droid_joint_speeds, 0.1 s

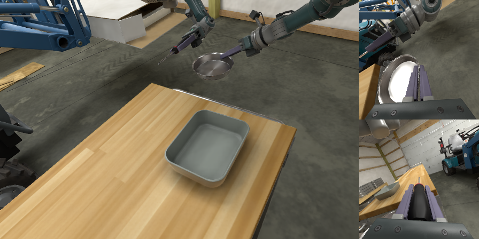R joints -39 27 -64 80 -142 -74 -15, 75 -52 1036, 91 41 0, 37 -81 -47, 30. L joints -46 47 -71 102 -126 -28 -98, -82 29 977, 32 -76 -56, -93 -13 -35, 4. Torso joints 767. Camera 419 609 1395, -30 -66 -69, -84 53 -14

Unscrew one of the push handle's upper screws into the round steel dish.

[-0.03, -0.15, -0.09, -0.32, -0.04, -0.23, 0.13, 1.00, -0.01, 0.00, 0.02, -0.01, 0.01, 0.02, -0.02, 1.00, 0.000]
